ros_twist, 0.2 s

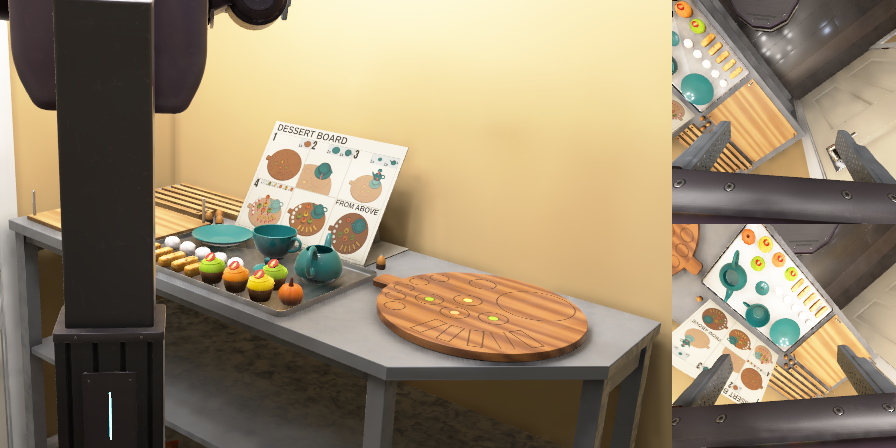R 403 -250 571, 9 9 -99, -6 99 8, 110. L 512 189 592, 0 0 -100, 0 100 0, 110. Base. Camera -1384 -116 665, 94 -17 -29, -16 -99 5

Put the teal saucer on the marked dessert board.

right_twist: {linear: {x: 0.033, y: -0.081, z: -0.079}, angular: {x: 0.27, y: -0.37, z: 0.20}}
right_gripper: {position: 0.110}
left_twist: {linear: {x: -0.001, y: -0.003, z: 0.001}, angular: {x: 0.00, y: 0.00, z: 0.00}}
left_gripper: {position: 0.110}
cmd_vel: {linear: {x: 0.000, y: 0.000}, angular: {z: 0.00}}
